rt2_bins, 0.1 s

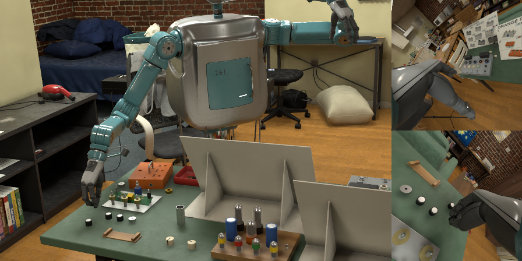R 364 -642 53, 0 -1 -100, 67 -74 0, 3, tips 15 37 124, 24 55 125, 6 56 125. L 415 315 492, 0 0 -100, -100 0 0, 96, tips 15 12 123, 21 -106 124, 4 -106 125. Base. Camera 1996 -953 807, -88 37 -31, 41 91 -6

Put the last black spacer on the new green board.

0 128 128 133 128 128 128 255 128 128 128 128 128 128 128 128 128 128 128 128 128 128 128 0 128 128 128 128 128 128 128 128 128 128 128 128
